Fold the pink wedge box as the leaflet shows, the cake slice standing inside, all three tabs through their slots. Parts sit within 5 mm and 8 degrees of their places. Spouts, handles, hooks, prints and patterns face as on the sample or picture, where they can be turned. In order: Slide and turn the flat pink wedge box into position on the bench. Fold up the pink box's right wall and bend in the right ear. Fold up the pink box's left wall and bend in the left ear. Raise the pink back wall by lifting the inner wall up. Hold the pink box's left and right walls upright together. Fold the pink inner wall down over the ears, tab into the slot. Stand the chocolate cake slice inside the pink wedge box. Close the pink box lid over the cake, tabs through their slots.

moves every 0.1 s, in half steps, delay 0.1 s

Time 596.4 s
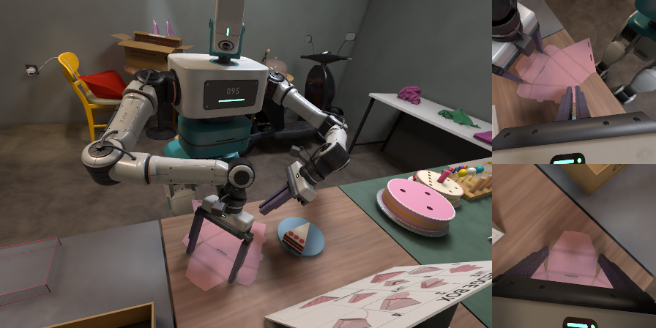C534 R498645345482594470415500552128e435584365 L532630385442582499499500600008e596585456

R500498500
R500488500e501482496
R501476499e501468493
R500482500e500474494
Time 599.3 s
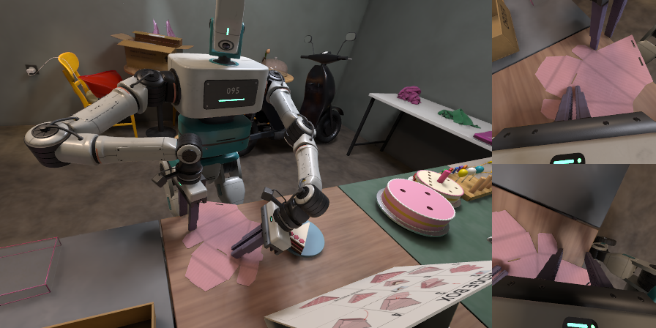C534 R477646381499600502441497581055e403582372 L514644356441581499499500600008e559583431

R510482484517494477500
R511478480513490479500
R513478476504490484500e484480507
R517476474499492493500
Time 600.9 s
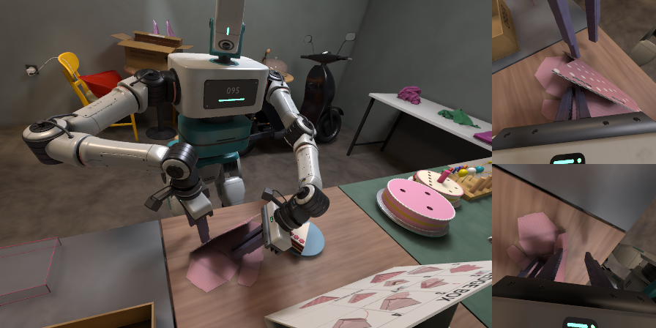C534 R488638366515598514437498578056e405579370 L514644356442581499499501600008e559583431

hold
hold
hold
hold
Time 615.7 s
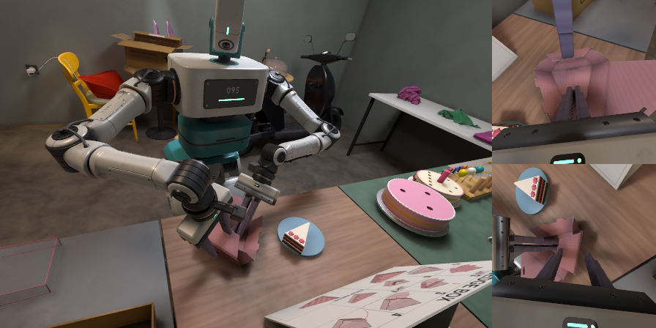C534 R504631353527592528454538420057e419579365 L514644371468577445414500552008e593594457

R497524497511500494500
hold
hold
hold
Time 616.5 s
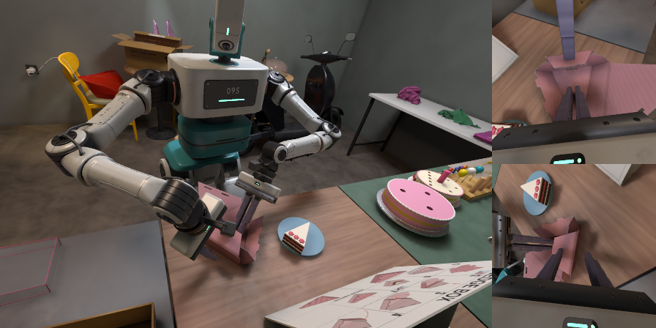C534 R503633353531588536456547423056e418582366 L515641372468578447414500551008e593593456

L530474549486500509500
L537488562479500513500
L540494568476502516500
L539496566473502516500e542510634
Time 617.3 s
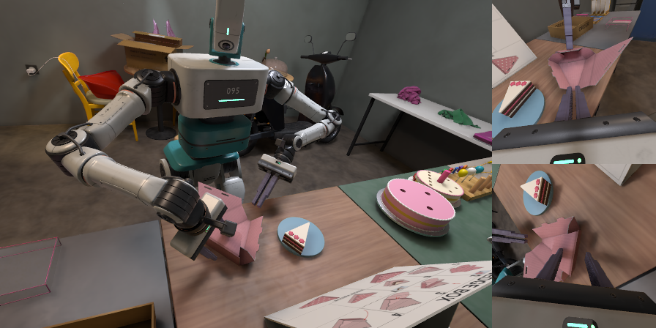C534 R504633353531588535456547423056e418582366 L530635398456552427414500551008e610595503

L507502510
L503502503
hold
hold
L499502499500500500540
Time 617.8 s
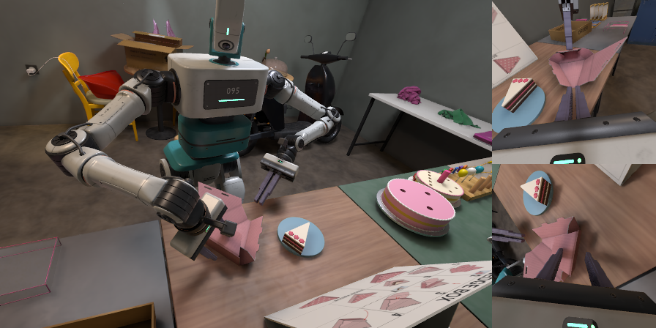C534 R504633353531588535456547423056e418582366 L531635399455550426415500552008e610594506

L499502499500500500540
L500500500500498500540
L501500499500498500540
L500500500500500500540
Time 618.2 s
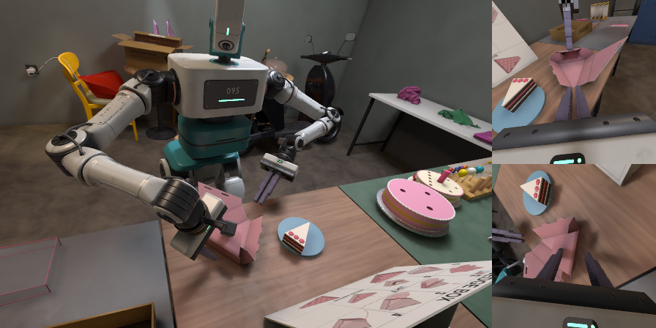C534 R504633353531588535456547423056e418582366 L531635399456550426414500551031e610594506

L500502500500500500540
L500502500500500500540
L501500499500500500540
L501500499500500500538
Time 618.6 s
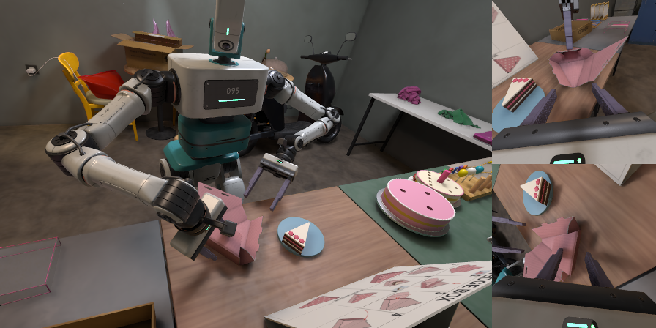C534 R504633353531588535456547423056e418582366 L531635399456550426414500552110e610594506

hold
hold
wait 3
L497504497
L493516487
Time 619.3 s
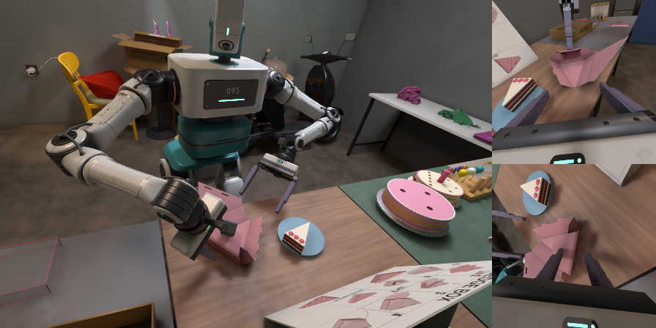C534 R504633353531588535456547423056e418582366 L531635399456550426414500551127e610594506

L489528477
L481524468
L476512459
L476502456
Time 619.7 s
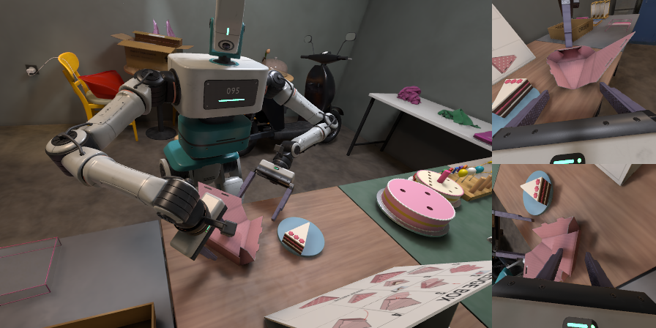C534 R504633353531588535456546423056e418582366 L527640392455550426414500552127e607601498

L476500456e487514448
L476500459
L478500462
L483500469
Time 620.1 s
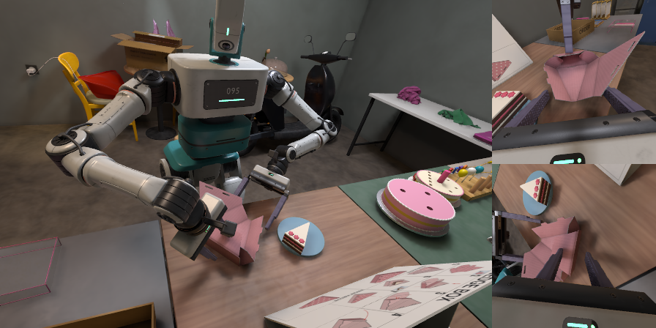C534 R504634353531588535456546423056e418582366 L521640383455550426414500552128e603604488

L487500476
L494500486
hold
hold
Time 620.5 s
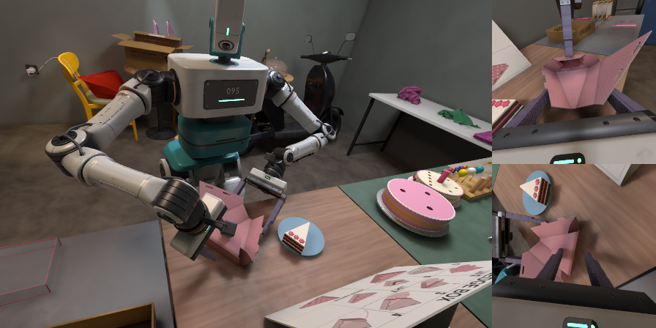C534 R504634353531588535456546423056e418582366 L519640380456550426414500552128e602605484

R499506499
R499504499500500500486
R500500500507502496500
R503494503514504491500
R501496504515504490500
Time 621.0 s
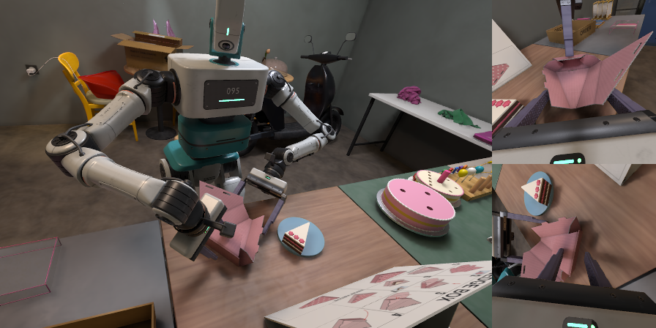C534 R504633353534586539456551426042e417583367 L520640380456550426414501551127e602605484

R504496507517500489500
R503498506514500491500
R504498504508500494500
hold
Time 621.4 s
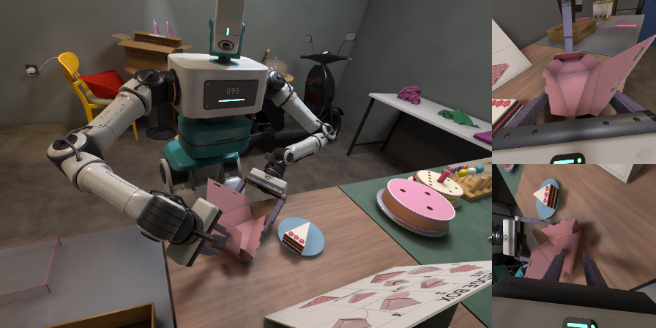C534 R505632355540578548460562433042e417585367 L520640380456550426414500551127e602605484

hold
hold
hold
hold
R500500503
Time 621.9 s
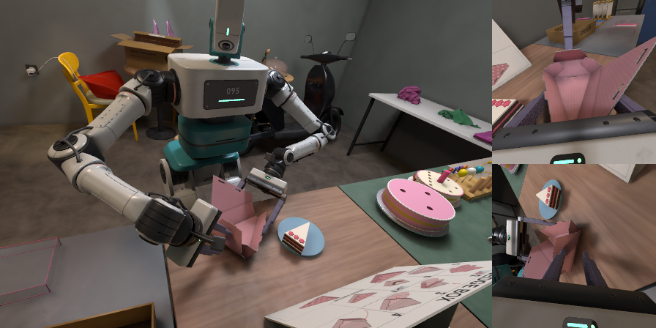C534 R505632355541577548460563433042e417585367 L520640380456550426414500551127e602605484

hold
hold
hold
L504500499500504500490
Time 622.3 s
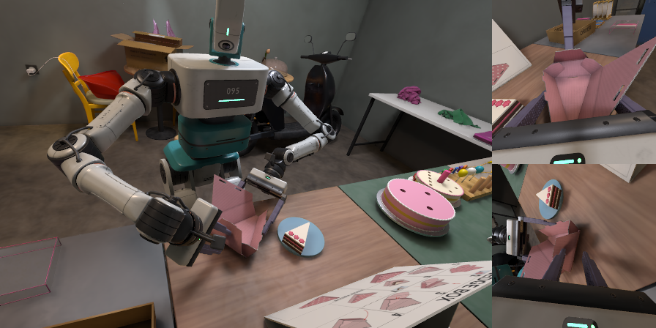C534 R505632355541577548460563433042e417585367 L520640380456550426414500551127e602605484

L507500496500506500490
R503500503499500501500 L507500496500504500460
R506502508497500503500 L503500500500502500460
R510502513494500503500 L501502501500500500467
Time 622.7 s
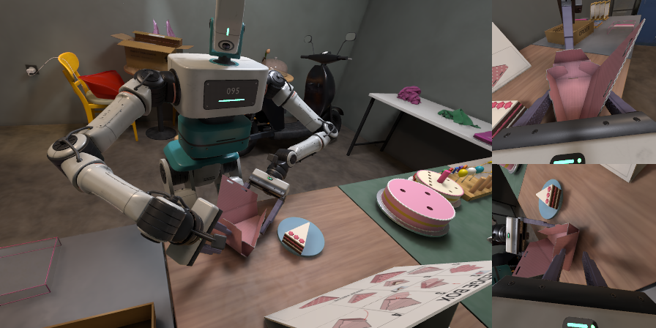C534 R505632356540578548460562433042e417585367 L521640379453550427416500554096e603603484

R509504514493500504500
R509508514492502506500
R509510514489502506500
R507508513489500506500
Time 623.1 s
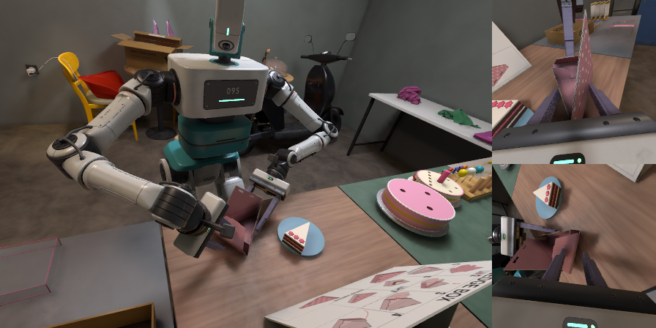C534 R508633359537583542457555429042e417584367 L521640379453550427416500554075e603603484

R506508511492500506500
R504506507
hold
hold
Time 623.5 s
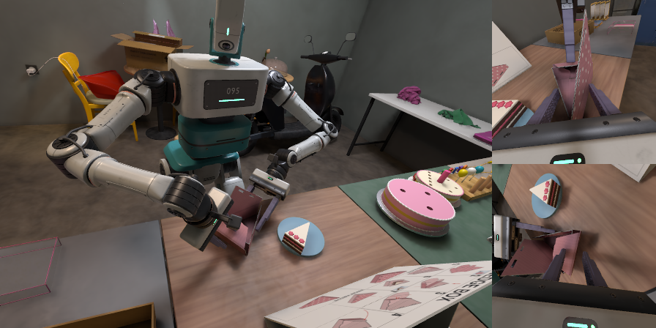C534 R508634361535585538455552427042e417584367 L521640380453550427416500554075e603603484

R504502510500504500500
R509504520500508500500
R510502521
R511500523 L499500499
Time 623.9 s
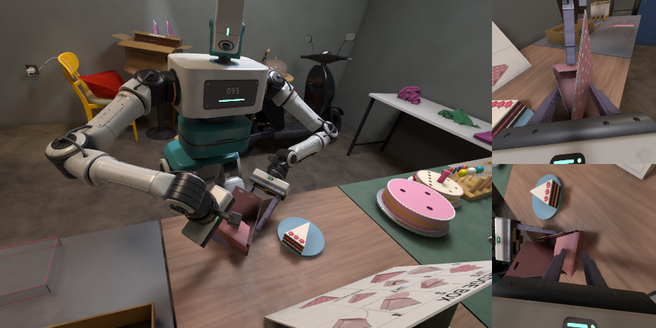C534 R510634364537585537453552428042e416584367 L521640380453550427416500554075e603603484

R514500523497500503500
R514498520494500506500
R513498515490500507500e516486493
R510500513486500509500
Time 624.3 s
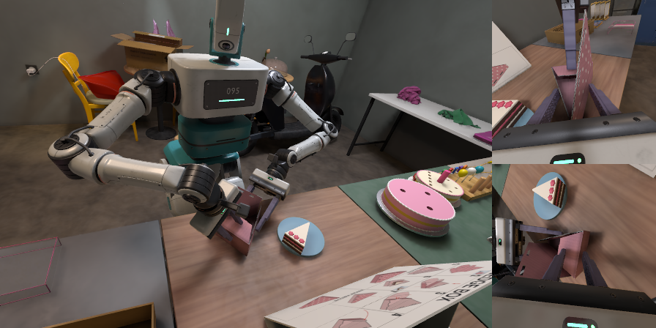C534 R513634368534587535451548427042e418584367 L521640379453550427416500554075e603603484

hold
hold
R504500504501500499500
hold
R504500504500500500500
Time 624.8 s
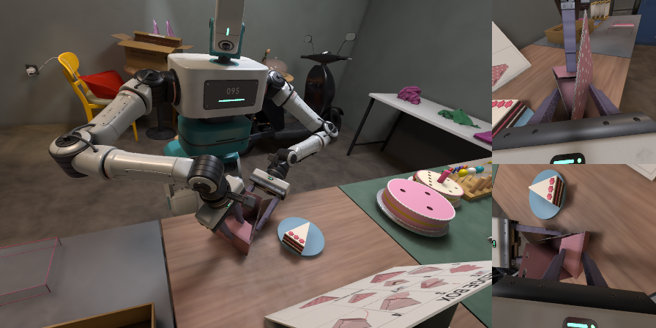C534 R513634368531591529449541425043e420582366 L521640380453550427416500554075e603603484

R503502506493500507500
R503508506485500516500
R503512503482500521500
R503514503482500521500
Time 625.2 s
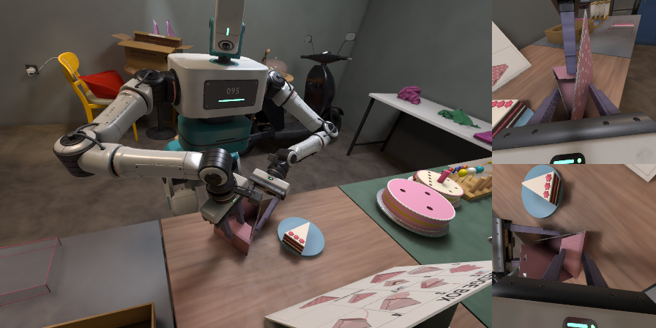C534 R513635368520596519445527421043e426580364 L521640380453550427416500554075e603603484

R501518501482500521500
R501520501483498520500
R500522500482500519500
R500522500482500516500
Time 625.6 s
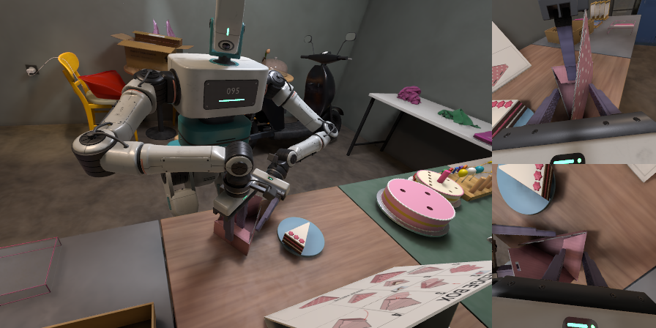C534 R513638368506600507443509418042e433578364 L521640380453550427416500554075e603603484

R500514500489500509500
hold
hold
R491502486501500501490 L499500499500500500513
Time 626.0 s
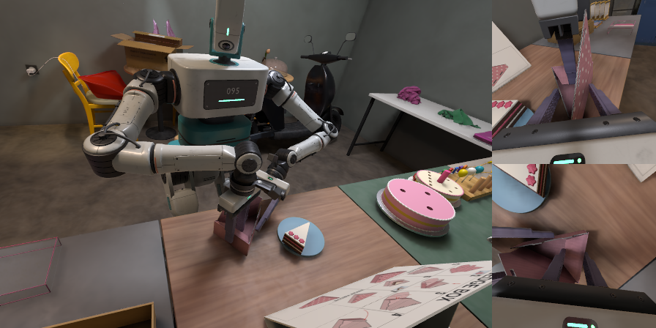C534 R513640368500600499442500418042e438578364 L521640380453550427416500554075e603603484

R481502473501500501490
R484500479500500500475
R494502492 L503500500500502500500
R501508499 L503502500500506500500
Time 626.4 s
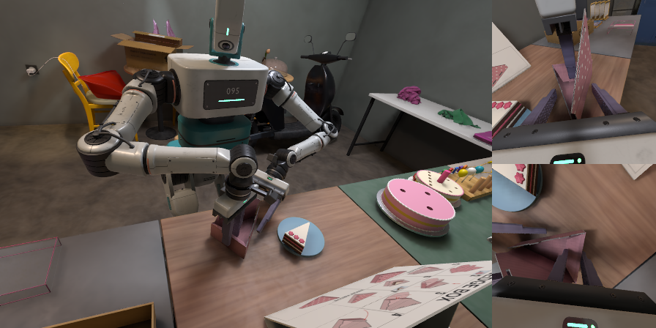C534 R510640365500600500442500418020e436577363 L520640379453550427416500554088e603603484

R500512500 L503502500500508500500
R500514500
R500516500
hold
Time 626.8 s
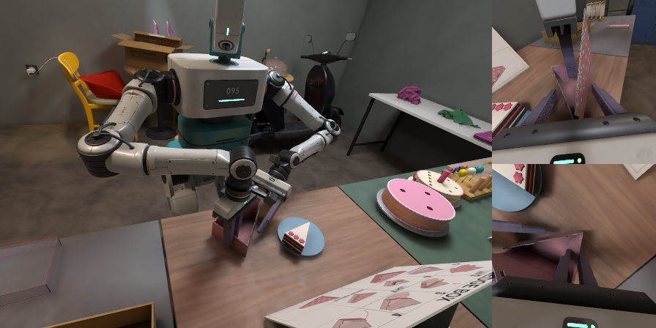C534 R511642365500600500442500418019e435578364 L521640380450550429418500558088e604600483

R497510500
hold
hold
R497508500500500500497
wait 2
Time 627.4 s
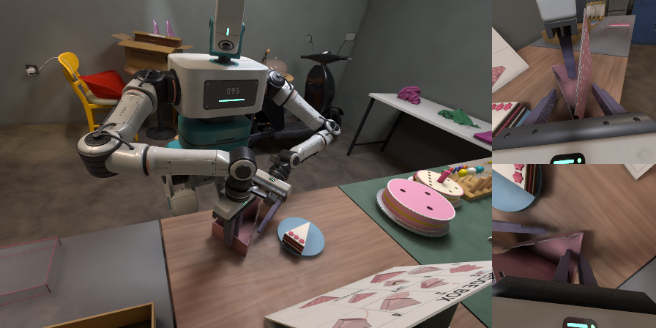C534 R511642365501600500443501418019e435578364 L521640380450550429418500558088e604600483

hold
R497508500500500503497
R497508500500500503497
hold
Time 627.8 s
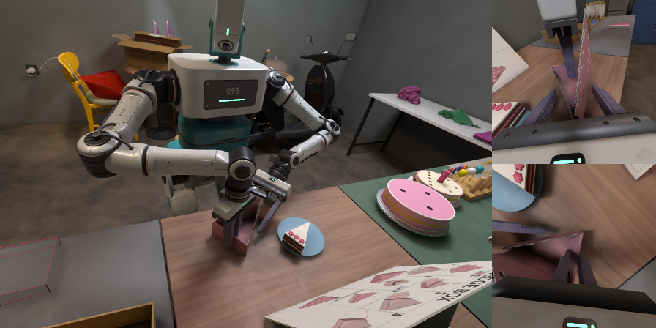C534 R511642365501600500442501418019e435578364 L521640380450550429418500558088e604600483

hold
R497506500
hold
R497504500
hold
R497502500
hold
R497502500499500501497
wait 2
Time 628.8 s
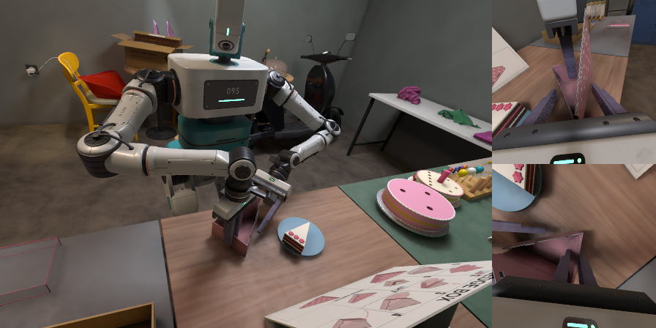C534 R511642365501600500442501418019e435578364 L521640379450550429418500558088e604600483

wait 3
R500504500499500501496
R500504500499500501508
R499508499
R499512499 L500500500
R499518499
R499520499
R499520499
hold
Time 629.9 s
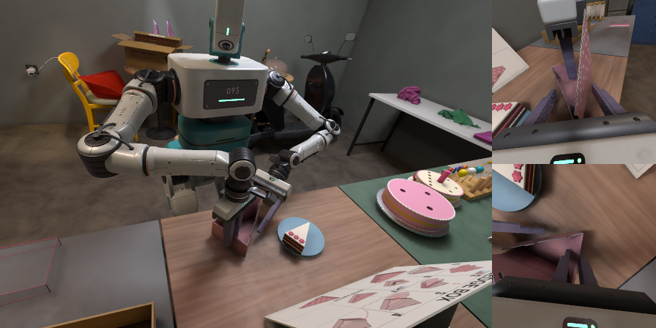C534 R511643365501600500442500418020e435579364 L521640380450550429418500558088e604600483

hold
hold
R499516499500500503506
hold
R499514499499500501500
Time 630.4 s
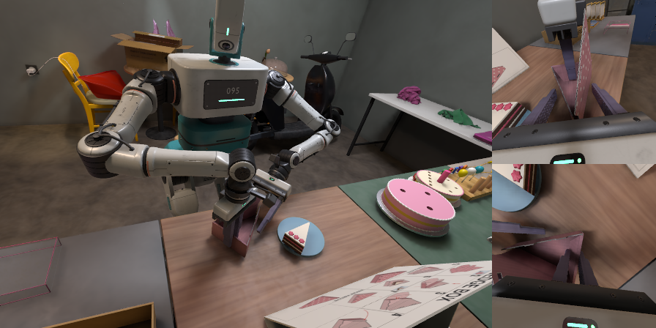C534 R511643365501600500442501418020e435579364 L521640380450550429418500558088e604600483

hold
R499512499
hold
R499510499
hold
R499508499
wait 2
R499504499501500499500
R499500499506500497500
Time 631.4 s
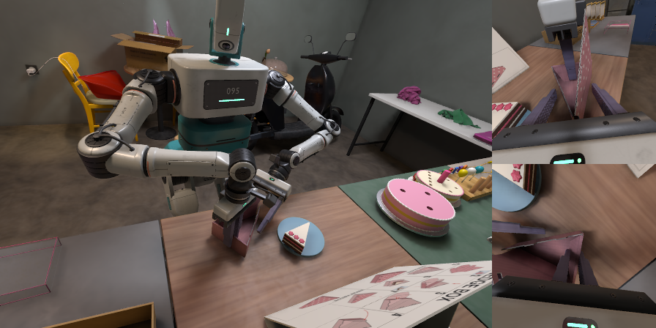C534 R511643365501600501442502418019e435579364 L521640380450550429418500558088e604600483

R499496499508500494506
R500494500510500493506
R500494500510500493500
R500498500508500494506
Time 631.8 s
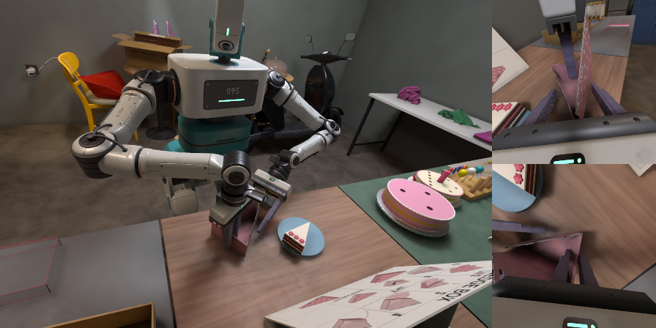C534 R510642365505600507442509419021e432579364 L521640379450550429418500558088e604600483

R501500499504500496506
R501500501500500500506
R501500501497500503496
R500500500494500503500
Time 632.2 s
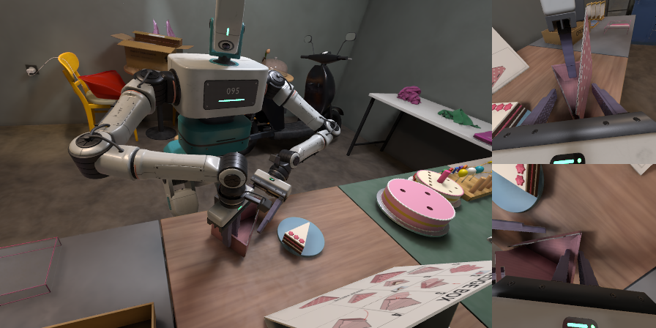C534 R510642365507599510443512419021e431580364 L521640379450550429418500558088e604600483

R500500500494500503500
hold
R500500500500500500506
R500500500500500500496
